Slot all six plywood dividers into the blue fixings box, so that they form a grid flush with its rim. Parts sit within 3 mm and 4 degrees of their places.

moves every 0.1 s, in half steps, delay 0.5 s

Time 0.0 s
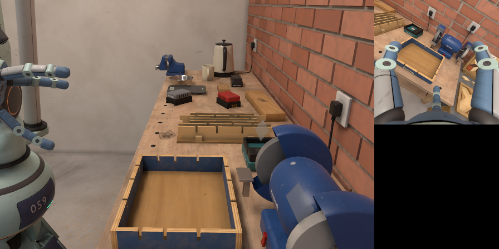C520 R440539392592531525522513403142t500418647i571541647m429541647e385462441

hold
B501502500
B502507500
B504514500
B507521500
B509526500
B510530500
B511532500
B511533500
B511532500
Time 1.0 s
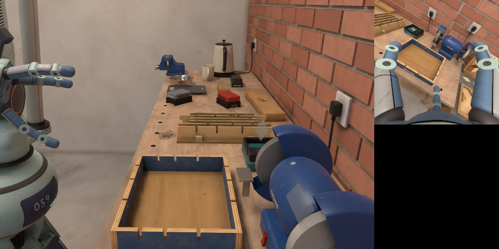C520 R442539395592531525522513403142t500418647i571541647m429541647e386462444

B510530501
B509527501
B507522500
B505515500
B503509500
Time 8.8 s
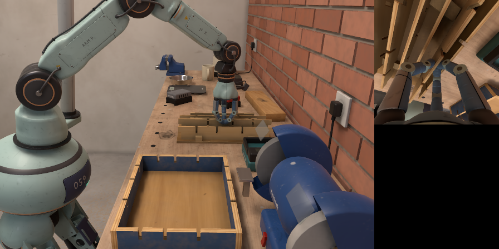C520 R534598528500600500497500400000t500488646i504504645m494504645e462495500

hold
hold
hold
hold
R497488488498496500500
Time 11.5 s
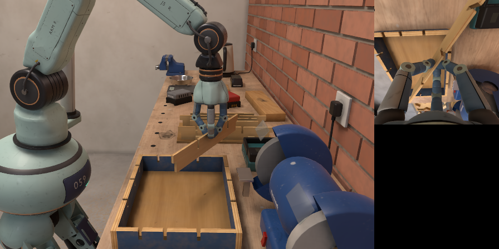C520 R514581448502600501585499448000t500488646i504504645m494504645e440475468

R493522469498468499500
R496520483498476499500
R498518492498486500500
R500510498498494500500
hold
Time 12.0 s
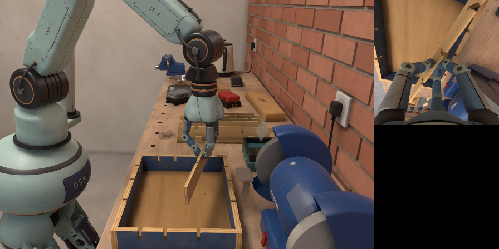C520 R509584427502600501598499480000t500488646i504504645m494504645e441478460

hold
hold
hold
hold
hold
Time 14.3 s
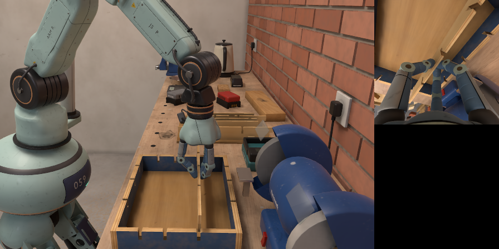C520 R507595422502600502600498498000t500488646i504504645m494504645e445481456

R502508500
R502504500
R500502500
R498504500
R496504501
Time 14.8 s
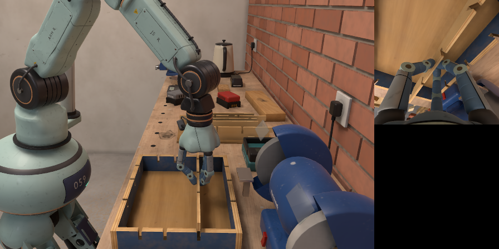C520 R507599422502600501600498498000t500488646i504504645m494504645e446483455

R496504501
R498506500
R500510500
R500516500
R500518500
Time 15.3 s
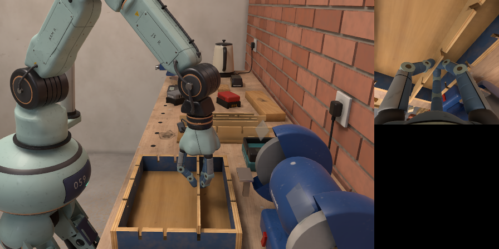C520 R507601422502600501600498498000t500488646i504504645m494504645e447483454

hold
R500502500
hold
hold
Rt500515492i482489487m518489487
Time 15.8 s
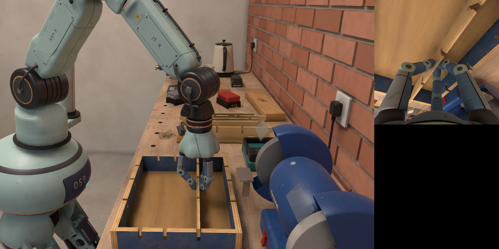C520 R507603422502600501600498498000t500488645i504504645m494504645e448484454

R500498500t500501500i499500500m501500500
R504498499t500498500i502501500m498501500
R506498499t500496500i503502500m497502500
Rt500494499i508504499m493503499
Rt500493499i509504500m493504500
Rt500494500i508503501m493503501
Rt500500501
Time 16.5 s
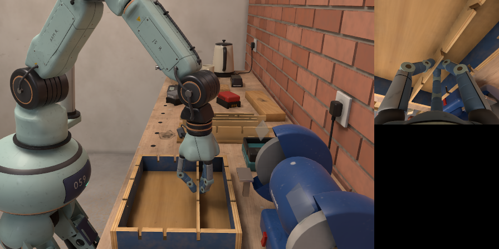C520 R507605422502600501600498498002t500487646i505504646m494504645e449485454

R500498500
R500482500
R500462502
R500446508500498498500
R502436518501494496500t500503500i498499501m502499501
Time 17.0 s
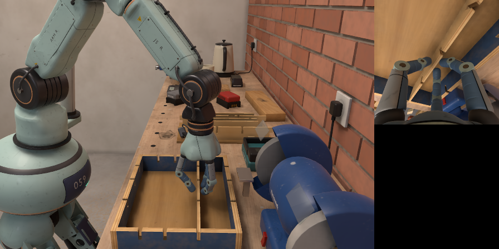C520 R508604422502600501600498498020t500479646i514509646m486509645e449485454

R507436537503486487500t500506497i493496497m506497497
R510442557506480480500t500503500i498499500m502499500
R511456569508478475500t500507497i492495496m508496496
R511470573510478473500t500498501i502501501m498501501
R513480573509476471500t500504498i494496497m506497497
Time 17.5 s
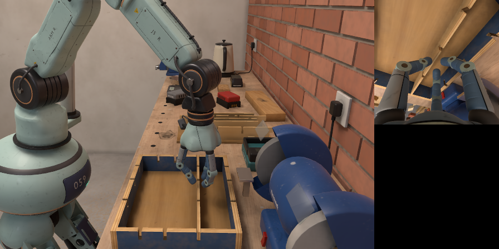C520 R508597423502600501600498499021t500481647i515509646m484509646e445482456

R514486575509476471500t500497502i504502502m496502503
R514492577512476472500m497501502
R515494579512476474500
R516498583512476474500m498501501
R517500586512474474500
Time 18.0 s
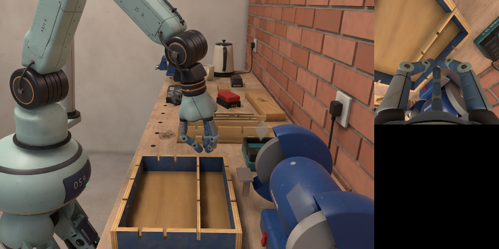C520 R511583439521598508596478515008t500487645i509505644m490506644e433472464

R518500592513472476500
R520502598511470479500
R520502602510470483500
R521502604507470488500
R523502604502470491500
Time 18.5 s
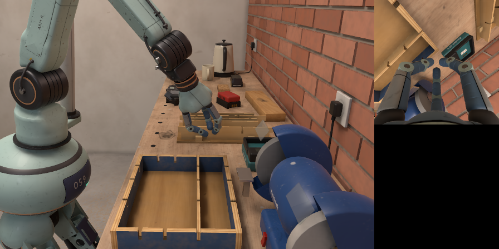C520 R515580461541588525582453532014t500485647i513507646m487507646e428469469

R523500605499470494500
R524498607493470498500
R525498605488470501500
R525500603484472504500
R522502602481472507500
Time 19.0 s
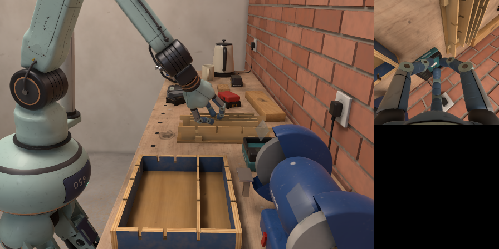C520 R521580488546577544561436547015t500485647i513507646m486508647e432470472

R521504598477474508500
R522508591475476508500
R520510584473476509500
R517514572471476509500
R513518563471476509500
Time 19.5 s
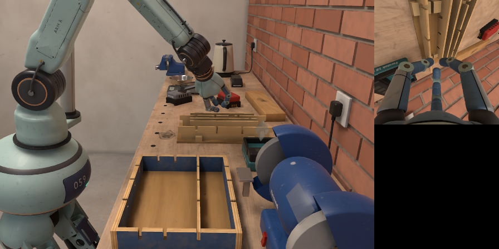C520 R527581518533581548545441568015t500485647i513507646m486508647e440474481

R512522557473478509500
R511524547473478509500
R509526537471478509500
R507528527473478509500
R505530519477480508500
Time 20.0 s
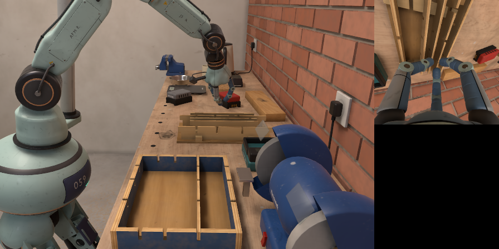C520 R532583541516593532530465589015t500485647i513507646m486508647e450483495

R503528512483484504500
R501522506490488502500
hold
R500502500
hold
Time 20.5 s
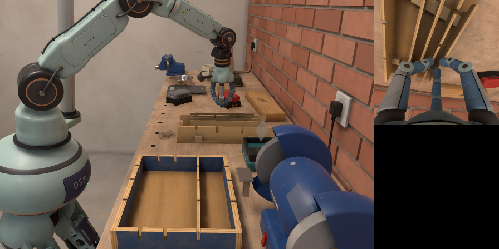C520 R534590552503600508512491599015t500485647i513507646m486508647e460497509

hold
hold
R502514501
R507528502
R507532502
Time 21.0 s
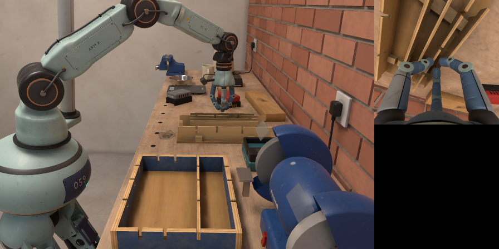C520 R534595554500600500503500600015t500485647i513507646m486508647e463503514

R502530500
R500522498
R500516500t500505500i496498500m504498500
R500510500
R500506500t500505500i496498500m505497500
Rt500500499i496497500m501499500
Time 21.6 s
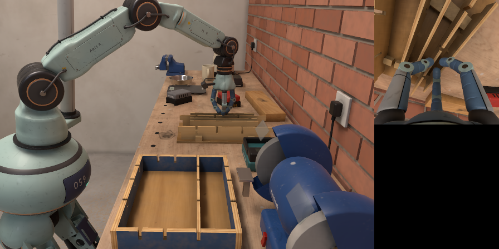C520 R535599554500600500503500600015t500485647i513507646m486508647e465506514

Ri496497500
Ri495496499
Ri495496499
Rt500513494i486491490m515491491
Rt500524486i474484477m528484478
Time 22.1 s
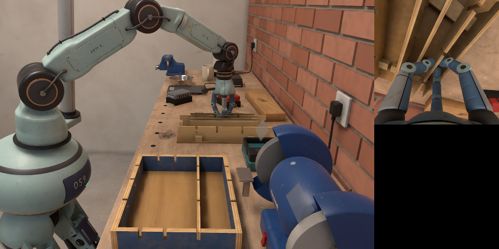C520 R535603554500600500503500600009t500487647i510507647m489507647e465507515

R500498500t500531479i468480465m535480467
R500490500i469480467m532481468
R500480500m532481469
R498466500
R499454502
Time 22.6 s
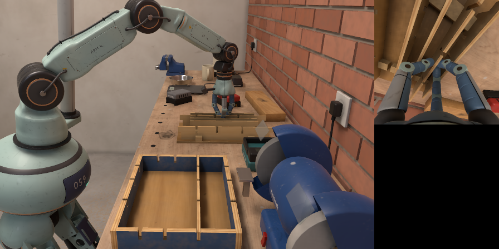C520 R535604554500600500503500600005t500486647i505504647m491505646e465507515

R500448502
R500450500
R500460500
R500474500
R500488500
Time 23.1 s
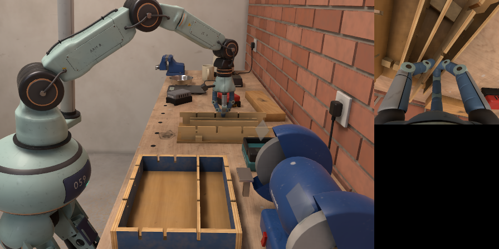C520 R535599554500600500503500600000t500488646i504504645m494504645e464505514

hold
R500500500
hold
hold
R495486487500504500500
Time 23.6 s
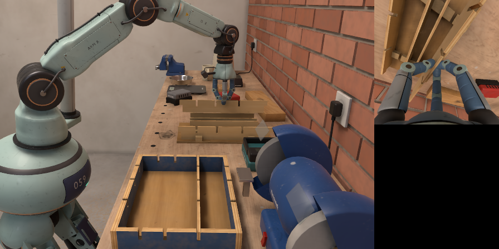C520 R535588554500600500503500600000t500488646i504504645m494504645e462501513

R488474474500510500500
R479472456500516500500
R472478437500522500500
R466484420500526500500
R460488411500530500500
R456492404500532500500
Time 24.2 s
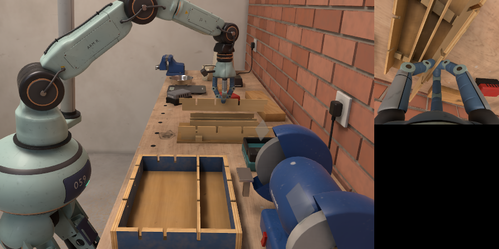C520 R534586552500600500505500600000t500488646i504504645m494504645e461500512

R455494400500530500500
R455496398500530502500
R457498399499530502500
R457498397498530500500
R455498400498530500500
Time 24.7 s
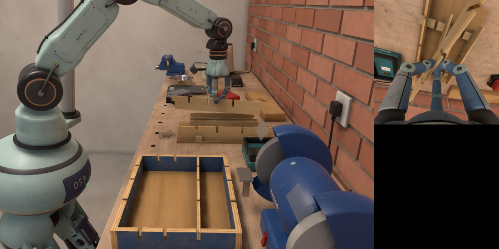C520 R526581532501600500528499596000t500488646i504504645m494504645e453486501

R453500398498532500500
R455500400500532500500
R457498399500530500500
R455500400499530502500
R455500400499530502500
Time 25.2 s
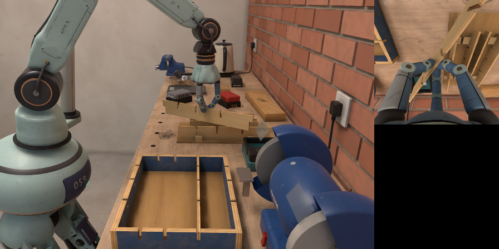C520 R513580504501600500555499584000t500488646i504504645m494504645e441475487

R455500400498530500500
R455500400498530500500
R455500398498530500500
R458502401498530500500
R457504399500532500500
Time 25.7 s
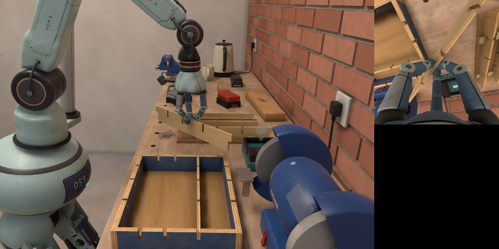C520 R501580476501600501577499564000t500488646i504504645m494504645e429469478

R459508407500530502500
R463510414499530502500
R467514424498530500500
R474518436498530500500
R481520453498528500500
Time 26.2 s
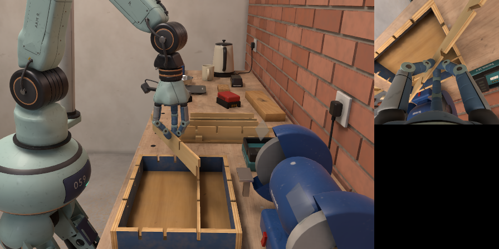C520 R488581449501600501592498539000t500488646i504504645m494504645e422466472

R485522464498524500500
R491522480498518500500
R496518491500512500500
R500510498
hold
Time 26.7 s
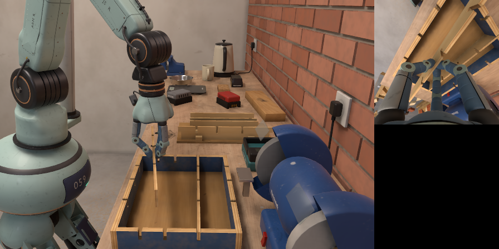C520 R479585428501600501599499511000t500488646i504504645m494504645e422467466

R500500500
hold
hold
hold
hold
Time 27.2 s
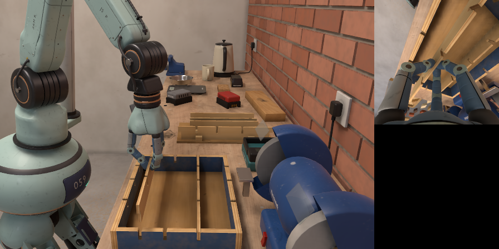C520 R478589424501600500600499499000t500488646i504504645m494504645e425469463

R502506501502500501500
R504512501504500501500
R504512499
R502510500
R500508498
R500508498
R500506498
R500506498498500500500
R500508500496500499500
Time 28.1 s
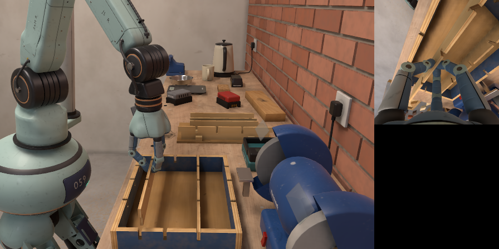C520 R478591424501600502600499499000t500488646i504504645m494504645e427470461

R501514504
R499520502
R498522500
R499518502
R499514502
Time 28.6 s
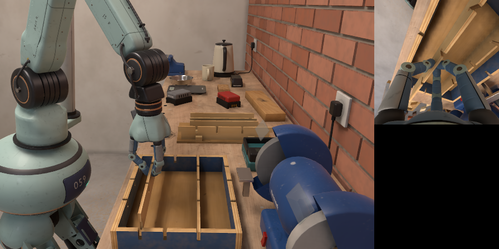C520 R478593423501600502600499499000t500488646i504504645m494504645e428470460

R499512502
R500510500
R502508500
R502504501
R500502500
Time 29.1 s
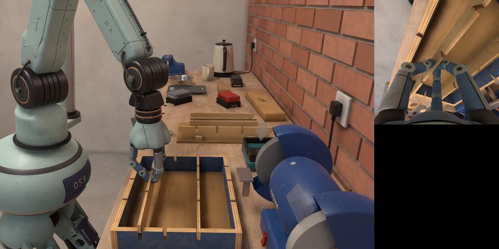C520 R478598423501600500600499499000t500488646i503504645m494504645e430472459

R498504500
R496504501
R496504501
R500506500
R502510500
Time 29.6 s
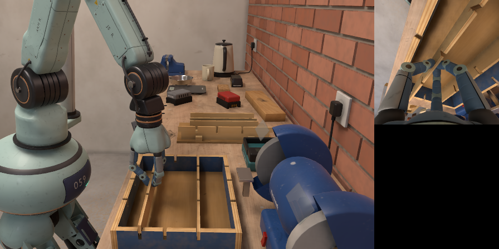C520 R478600424501600500600499499000t500488646i504504645m494504645e431473458

R502516500
R500516500
R500510500
hold
hold
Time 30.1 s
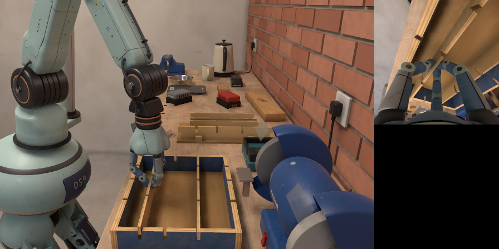C520 R478602424501600500600499499000t500488646i504504645m494504645e432473458

R500500500t500516491i482489486m518489487
R500498500t500499500i499500500m501500500
R502498500t500498500i502501500m498501500
R504498499t500496500i503502500m497502500
R504500501t500494500i509504500m494503500
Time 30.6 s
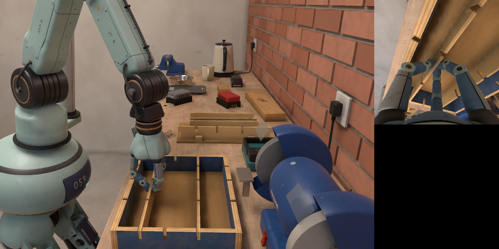C520 R478605424501600500600499499000t500488646i504504645m494504645e434474457

Rt500493500i509504501m493503501
Ri508503501m494503501
Rt500500501m496502501
R500496500t500502500i503501500
R500482500m498501500
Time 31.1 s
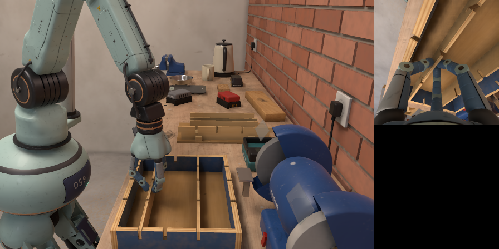C520 R478604424501600500600499499008t500484646i507506646m491506645e434474457

R500464500
R503446503498496500500
R507438513496492499500t500504500i497498500m502498500
R516440531487486497500t500507497i492495496m508495496
R526446547480480494500t500503500i497498500m503498500
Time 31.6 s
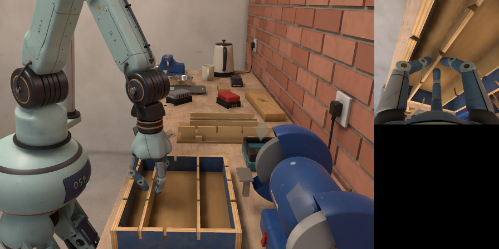C520 R479604424501600500600499499021t500480647i516509646m485509646e434474457

R531456558477476491500t500507497i490494495m510495495
R532470564475476490500t500497502i503502502m497502502
R534480564475476490500t500506497i493496496m507496496
R536484565477476489500t500497502i505503503m495503503
R537490567479476489500
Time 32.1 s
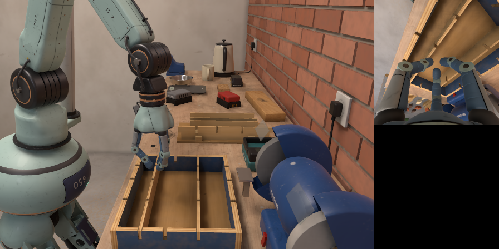C520 R481589428503600493600497507013t500485645i512507645m487507645e425468465

R535494570478474487500
R538496573478474487500t500498501
R539498577481474488500
R542500580483470490500
R545502584485468489500
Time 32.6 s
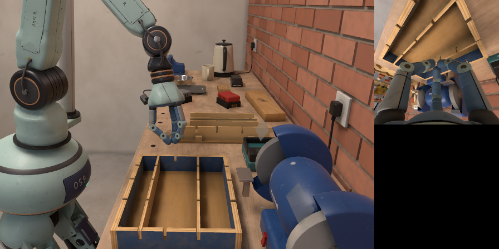C520 R491581445517595472595492531007t500488645i509506644m490506644e417465475

R548502587488468493500
R551502591491468498500
R553500590495468503500
R550500587498468507500
R550502587501468512500
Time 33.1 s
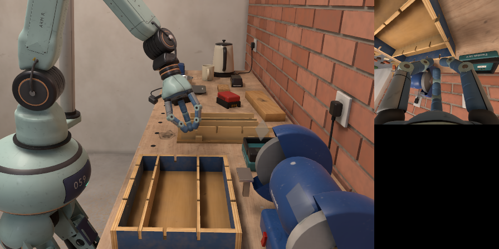C520 R502580466536585461582491556015t500485647i513508647m486508646e419465479

R551504584504468516500
R548506581505470519500
R544508574506472523500
R540512564508474525500
R536516555508474525500
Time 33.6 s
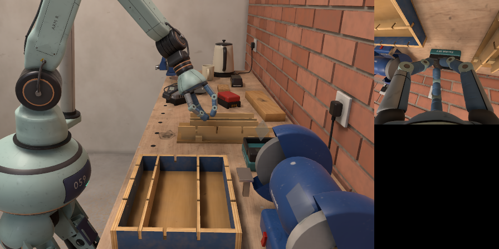C520 R516581491545584468562497579015t500485647i513508647m486508646e428469486

R532520546508474525500
R526520539508476525500
R522522532509476527500
R518526524509476527500
R514528517508476525500
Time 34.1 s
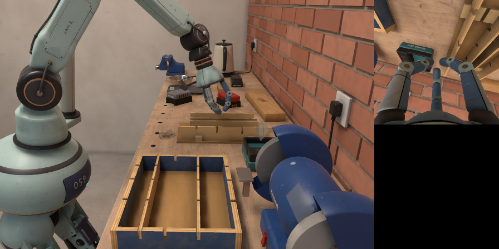C520 R528583512532593483539503592015t500485647i513508647m486508646e440475493

R509526512510476522500
R505524505506480515500
R502520501504488507500
R500510502501494504500
R500502500
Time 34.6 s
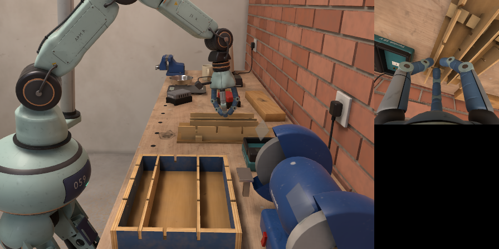C520 R534590521510599495516503599015t500485647i513508647m486508646e454486497

hold
hold
hold
R498516500
R498530500
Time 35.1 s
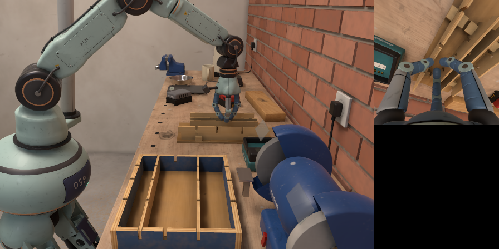C520 R535594523500600500503500600015t500485647i513508647m486508646e461493498

R500532500
R500528500
R500522500
R500516500t500505500i496497500m504498500
R500510500
Rt500505500i496497500m504498500
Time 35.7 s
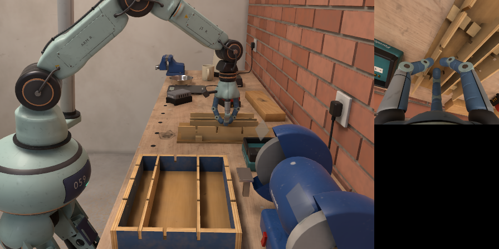C520 R534599523500600500503500600015t500485647i513508647m486508646e462495498

R500502500t500500499i495497500
Ri495497499m499500500
Ri494496499
Rt500506498i493495496m506496497
Rt500518491i480487485m521487486
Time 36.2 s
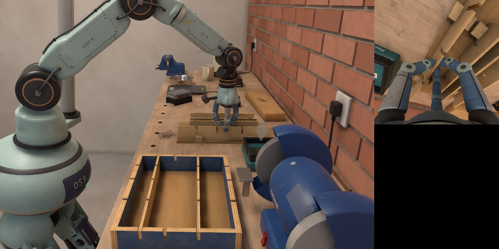C520 R534603523500600500503500600010t500487647i511507647m489507647e464497499

Rt500528483i470481471m532481473
R500498500t500530479i468479466m532481469
R500490500t500530479
R500480502
R500466502
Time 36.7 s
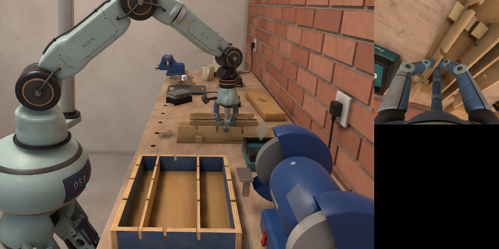C520 R534604523500600500503500600005t500487647i505505647m491506646e464497499

R500454500
R500448500
R500448500
R500460500
R500476500
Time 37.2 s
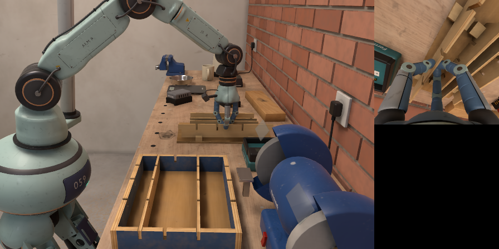C520 R534601523500600500503500600000t500489646i504504645m495505644e463496499

R500490500
hold
hold
hold
hold
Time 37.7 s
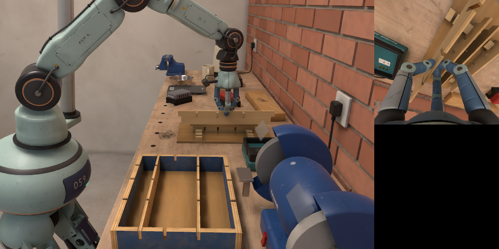C520 R534588523500600500503500600000t500489646i504504645m495505644e459491497

R491486490500504500500
R482474478500512500500
R470472462502520500500
R458480446500526500500
R445484435500532500500
R437488427500534500500
R431490420500532500500
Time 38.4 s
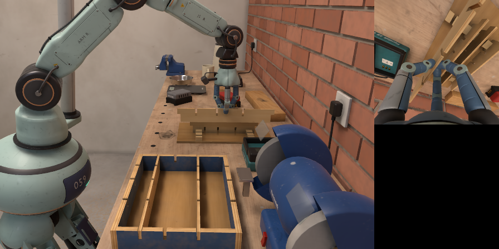C520 R533586522500600500505500600000t500489646i504504645m495505644e458490497

R429494418500530502500
R426496417500532502500
R428496416498532500500
R430498414498532500500
R433500411500534502500
